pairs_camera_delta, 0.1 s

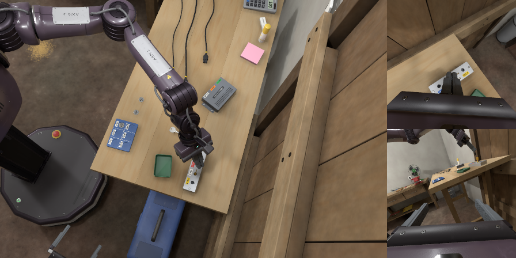R -360 357 1051, 49 -77 42, 80 58 14, 110. L 19 115 1059, 21 69 70, -82 51 -26, 1. Camera 1129, 8 -33 -94

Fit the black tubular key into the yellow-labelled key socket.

R: position x=+0 y=+0 z=+0 rotation rx=-0.1 ry=+0.0 rz=+0.0 | L: position x=-4 y=+11 z=-4 rotation rx=+0.8 ry=-3.0 rz=-8.4 grip=-1
